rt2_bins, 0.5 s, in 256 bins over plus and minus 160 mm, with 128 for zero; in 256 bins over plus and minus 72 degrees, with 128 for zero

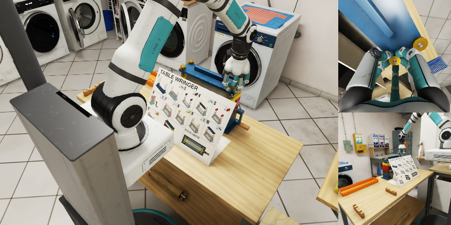R 606 -70 257, 0 0 -100, -5 -100 0, 22, tips 0 -18 146, 18 -8 147, 15 13 147, -9 17 146, -18 -5 146. Base. Camera -221 -429 879, 56 50 -67, 66 -75 -1

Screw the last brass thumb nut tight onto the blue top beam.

0 128 128 128 128 128 65 244 128 128 128 130 131 128 124 130 128 125 126 128 128 126 129 128 128 128
